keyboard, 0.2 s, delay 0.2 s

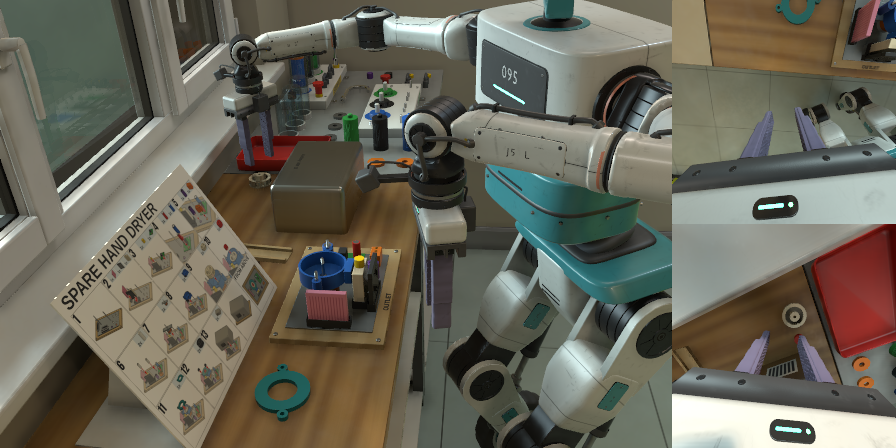R -237 670 1529, 1 100 -1, 68 0 73, 52. L 95 566 747, 0 100 0, -4 0 100, 40. Base. Camera 764, -4 50 87, 100 8 0

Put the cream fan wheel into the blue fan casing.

R> a3 f8 w9
